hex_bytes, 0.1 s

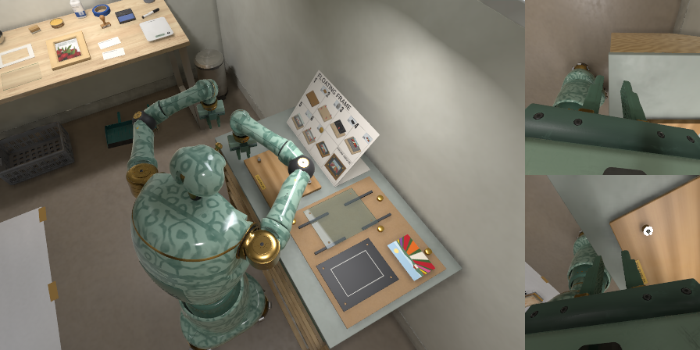R -105 1097 813, -1 100 -1, 97 2 24, 28. L -242 1092 985, 0 100 0, 97 -1 25, 28. Base. Camera 1201, -2 84 55, 100 2 0

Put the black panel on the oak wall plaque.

800800800800800800BF4800800800800800800BFA7FD7FF7F1
